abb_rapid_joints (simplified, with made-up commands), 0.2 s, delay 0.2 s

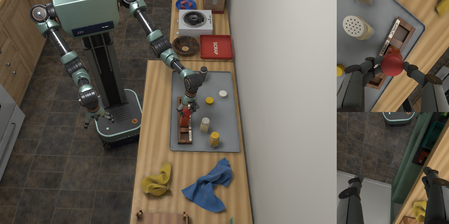R joints 46 -17 68 -13 -114 -83, 612 -99 1046, 0 0 -100, 0 100 0, 126, tips 0 -75 146, 12 74 147, -12 74 147. L joints 54 16 46 18 -98 88, 664 367 1008, 6 -13 -99, 13 -98 14, 40, tips 0 29 145, 12 -28 146, -12 -29 146. Torso joints 821. Base. Camera 1455 15 2309, -53 16 -83, 31 95 -1
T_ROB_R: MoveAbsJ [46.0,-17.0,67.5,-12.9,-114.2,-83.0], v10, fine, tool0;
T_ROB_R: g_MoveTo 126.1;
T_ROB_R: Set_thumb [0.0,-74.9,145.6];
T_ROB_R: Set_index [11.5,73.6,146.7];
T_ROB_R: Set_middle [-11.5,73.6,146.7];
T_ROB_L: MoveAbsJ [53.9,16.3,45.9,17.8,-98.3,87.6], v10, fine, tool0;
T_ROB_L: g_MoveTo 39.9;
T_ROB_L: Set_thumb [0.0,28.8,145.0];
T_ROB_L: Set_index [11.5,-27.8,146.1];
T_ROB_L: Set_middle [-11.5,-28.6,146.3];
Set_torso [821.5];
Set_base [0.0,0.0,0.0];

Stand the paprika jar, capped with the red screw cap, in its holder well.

T_ROB_R: MoveAbsJ [46.0,-17.1,67.6,-13.0,-114.2,-83.0], v10, fine, tool0;
T_ROB_L: MoveAbsJ [53.1,17.3,46.3,19.4,-97.9,87.0], v40, fine, tool0;
T_ROB_L: g_MoveTo 25.0;
T_ROB_L: Set_thumb [0.0,-1.1,133.0];
T_ROB_L: Set_index [11.5,-3.3,138.2];
T_ROB_L: Set_middle [-11.5,-1.9,137.4];
Set_base [-0.1,0.0,0.0];
